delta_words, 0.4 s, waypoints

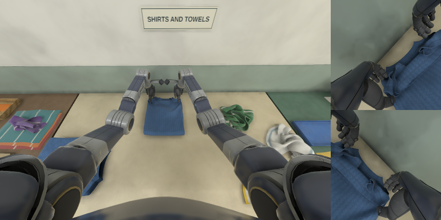R 90 623 552, 6 94 -33, -16 33 93, 50, tips 15 15 124, 21 80 126, 4 80 125, -13 80 121, -28 82 110. L -103 624 553, -6 94 -33, -17 -33 -93, 50, tips 15 -14 124, 21 -80 126, 4 -79 125, -13 -80 122, -27 -81 109. Base. Head 0 54. Camera 1482, 0 82 58, 100 0 0

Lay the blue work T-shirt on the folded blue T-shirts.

R right 1 up 55 near 34 tipaway 7 tipleft 2 open 6t500496500i500504500m500503500r500503500l500503500 L left 2 up 55 near 33 tipaway 7 tipright 1 open 7t500504500i500497500m500497500r500497500l500496500 B500500500 E501500
